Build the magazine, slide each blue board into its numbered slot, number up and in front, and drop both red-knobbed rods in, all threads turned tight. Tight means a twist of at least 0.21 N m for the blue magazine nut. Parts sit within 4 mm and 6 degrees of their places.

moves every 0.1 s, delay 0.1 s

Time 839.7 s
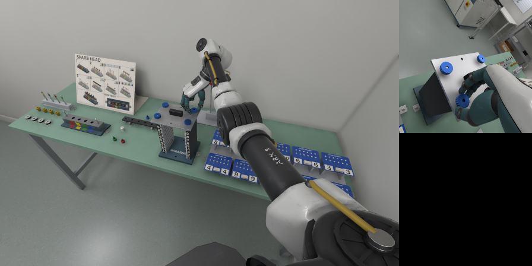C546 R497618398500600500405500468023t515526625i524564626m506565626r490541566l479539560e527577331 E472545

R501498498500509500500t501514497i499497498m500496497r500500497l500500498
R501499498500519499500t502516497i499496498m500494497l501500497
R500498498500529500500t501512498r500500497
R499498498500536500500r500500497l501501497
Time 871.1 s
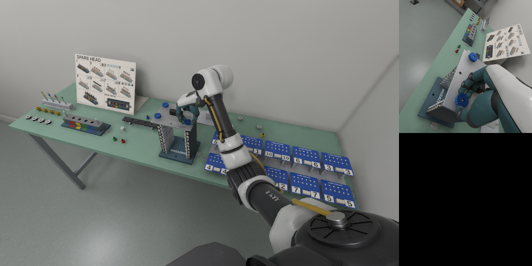C546 R492618380500600499410500543020t514529624i525563625m507564625r490540563l479539557e535614310 E472545

R499498498500519500500r500500497l501501498
R500498499500515500500t506524492l501501498
R500498499501509499500t508528489i496485495m499485493r500500497l501501498
R500498499t509532487i496483494m499483492r500501497l500500498
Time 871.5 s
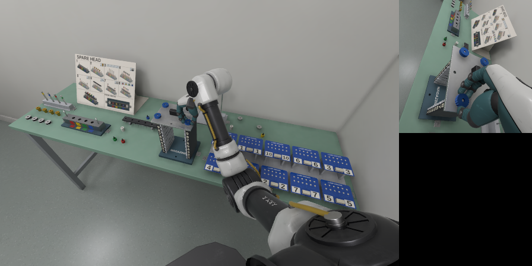C546 R492618380499600500420500561019t512529624i525563625m506563625r490540560l479540555e533616307 E472545

Rt509534485i496481493m499482492l500500498
Rr500501497l500500498
Rm500483492l500501498
R499498498500502500500i495481492r500501498
R499498498500505500500
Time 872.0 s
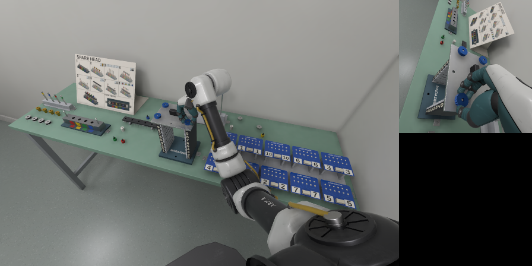C546 R492618380500600500421500561018t514530624i526563625m506563625r490541557l478541552e532616307 E472545

R499498498500510500500
R499498498500514500500
R499498498500515500500
R499498498500513500500t509535484r499501500
